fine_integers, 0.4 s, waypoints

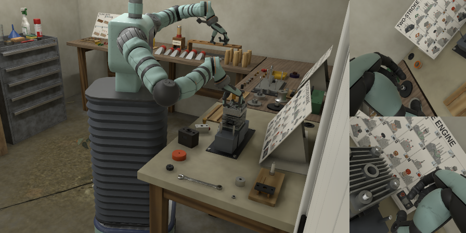R 453 -236 195, 0 0 -100, 100 -5 0, 13, tips 15 22 91, 14 57 92, 5 36 62. L 418 219 365, 0 -1 -100, -91 42 0, 25, tips 14 -14 91, 13 -65 92, 5 -37 62. Base. Camera 257 -1465 694, -3 91 -41, 100 5 3
45345,-23579,19524,-22741,-21669,-103,1258,1466,2172,9079,1440,5742,9152,540,3640,6188,41830,21923,36507,16878,-26449,66,2503,1366,-1353,9071,1336,-6533,9155,542,-3700,6195,0,0,0

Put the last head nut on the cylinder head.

44866,-34502,14562,-26777,-16324,-5,1261,1450,2154,9080,1442,5748,9148,540,3651,6148,41831,21930,36506,16885,-26452,59,2529,1379,-1350,9114,1339,-6540,9150,542,-3652,6133,-1,9,0
